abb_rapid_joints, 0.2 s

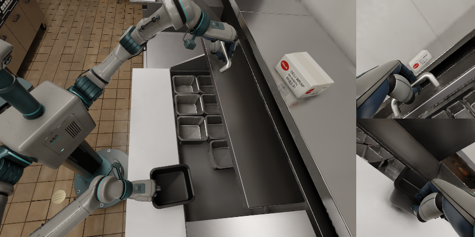R joints 103 48 80 123 -112 -59 78, 526 7 985, 23 15 -96, 83 49 27, 0, tips 14 44 120, 23 56 121, 7 57 122, -8 28 64, -17 31 57. L joints 148 52 78 73 -76 -111 75, 562 416 1393, 33 21 -92, -78 -49 -39, 0, tips 16 -44 120, 22 -57 122, 4 -52 120, -12 -56 118, -28 -61 108. Torso joints 775. Camera 596 -83 1763, -15 49 -86, 88 46 11
T_ROB_R: MoveAbsJ [102.6,48.1,79.8,123.3,-112.2,-58.9,77.7], vmax, fine, tool0;
T_ROB_R: g_MoveTo 0.0;
T_ROB_R: Set_thumb [14.0,44.4,120.2];
T_ROB_R: Set_index [23.3,55.5,121.4];
T_ROB_R: Set_middle [6.6,56.7,122.5];
T_ROB_R: Set_ring [-7.8,28.4,64.4];
T_ROB_R: Set_little [-17.1,31.0,56.7];
T_ROB_L: MoveAbsJ [148.4,52.3,77.6,73.0,-75.5,-110.8,75.4], vmax, fine, tool0;
T_ROB_L: g_MoveTo 0.0;
T_ROB_L: Set_thumb [16.0,-44.1,119.7];
T_ROB_L: Set_index [21.8,-57.3,121.7];
T_ROB_L: Set_middle [4.4,-52.1,120.2];
T_ROB_L: Set_ring [-11.9,-55.8,118.1];
T_ROB_L: Set_little [-27.7,-60.8,107.9];
Set_torso [775.4];

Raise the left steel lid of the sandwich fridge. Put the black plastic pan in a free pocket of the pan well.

T_ROB_R: MoveAbsJ [101.4,40.1,80.4,112.5,-111.3,-57.8,76.3], vmax, fine, tool0;
T_ROB_R: Set_thumb [20.6,78.4,96.2];
T_ROB_R: Set_index [20.6,41.7,116.4];
T_ROB_R: Set_middle [4.5,36.5,110.4];
T_ROB_R: Set_ring [-8.0,28.5,63.0];
T_ROB_R: Set_little [-16.3,31.1,57.9];
T_ROB_L: MoveAbsJ [149.2,52.0,77.7,73.3,-75.1,-111.9,76.3], vmax, fine, tool0;
T_ROB_L: Set_thumb [21.8,-78.7,95.4];
T_ROB_L: Set_index [20.0,-38.3,114.0];
T_ROB_L: Set_middle [4.5,-46.9,117.0];
T_ROB_L: Set_ring [-12.2,-53.6,117.0];
T_ROB_L: Set_little [-26.7,-57.7,107.9];
Set_torso [777.1];
